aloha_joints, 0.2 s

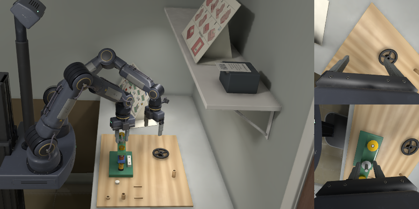R joints -32 34 -2 103 -20 55 113, 408 -27 166, 0 0 -100, 94 35 0, 37. L joints 8 53 27 73 -45 69 -114, 580 160 114, 0 0 -100, 58 -82 0, 105. Torso joints 521. Base. Camera 354 -1588 1190, 12 88 -47, 99 -9 8
[0.143, 0.923, 0.471, 1.270, -0.781, 1.204, -1.994, 0.96, -0.560, 0.594, -0.036, 1.799, -0.345, 0.959, 1.969, 0.34, 0.521, 0.000, 0.000, 0.000]

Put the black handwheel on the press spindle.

[0.087, 0.953, 0.444, 1.223, -0.762, 1.206, -1.849, 0.96, -0.569, 0.540, -0.026, 1.770, -0.330, 1.045, 1.942, 0.34, 0.521, 0.000, 0.000, 0.000]
